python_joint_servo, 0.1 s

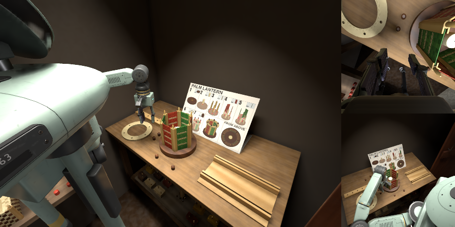R joints -51 105 70 125 66 98 103, 572 -90 185, 0 2 -100, -2 -100 -2, 46. Torso joints 612. Base. Camera -72 -377 631, 83 21 -52, 20 -98 -7
arm.servo_j([-0.893, 1.831, 1.227, 2.187, 1.158, 1.704, 1.796])
arm.gripper.move(0.046)
torso.move(0.612)
base.move(0.000, 0.000, 0.000)

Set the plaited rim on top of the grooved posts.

arm.servo_j([-0.912, 1.773, 1.326, 2.139, 1.269, 1.670, 1.894])
arm.gripper.move(0.058)
